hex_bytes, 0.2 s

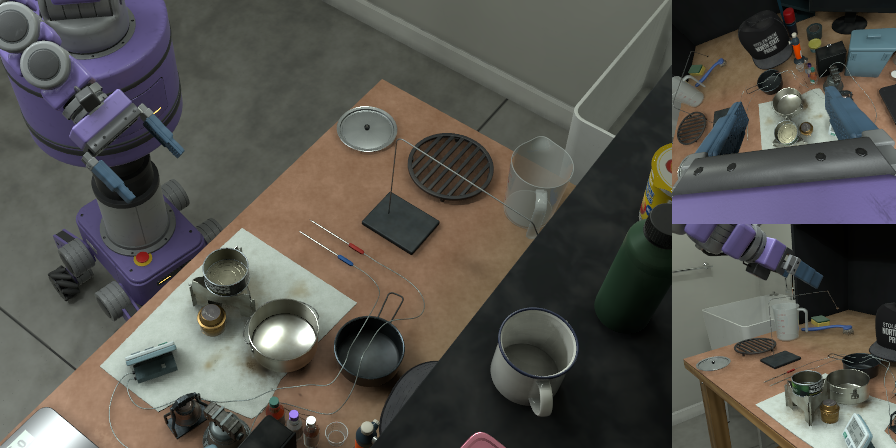R -261 1052 860, 69 54 -49, -63 12 -76, 94. Base. Camera 2306, 1 81 59, 100 -2 0

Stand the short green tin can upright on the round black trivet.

7427C18C77A1789824000800800800
